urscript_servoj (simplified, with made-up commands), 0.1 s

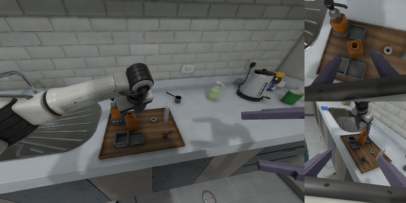R joints -23 40 82 139 -49 98 -28, 247 -293 1147, 53 73 -43, 82 -56 7, 128. L joints 89 6 -80 92 -120 106 98, 522 3 1025, 45 16 -88, 33 -94 0, 80. Torso joints 380. Base. Camera 155 -18 1363, 78 -17 -60, -21 -98 0
right: servoj([-0.4030, 0.7006, 1.4274, 2.4187, -0.8576, 1.7083, -0.4891])
right: rq_move(0)
left: servoj([1.5521, 0.1081, -1.4015, 1.6002, -2.0894, 1.8419, 1.7133])
left: rq_move(96)
set_torso([0.380])
set_base([0.000, 0.000, 0.0000])

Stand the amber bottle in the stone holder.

right: servoj([-0.4035, 0.6938, 1.4220, 2.4207, -0.8629, 1.7091, -0.4948])
left: servoj([1.5501, 0.1243, -1.4531, 1.5894, -2.0897, 1.7789, 1.7143])
set_torso([0.382])
